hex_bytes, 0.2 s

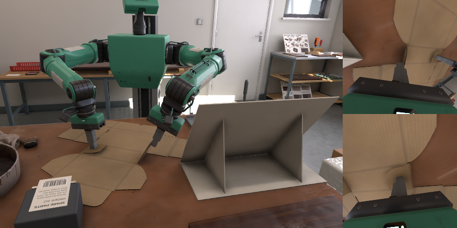R -279 446 805, 12 99 -4, -95 12 28, 0. L -48 400 749, -38 92 11, -88 -40 25, 0. Base. Camera 1246, 1 37 93, 100 -2 0

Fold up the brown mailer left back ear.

804802804800800800FFF7FD91F8BE89A7F67F1FFC7FE7FE7FD
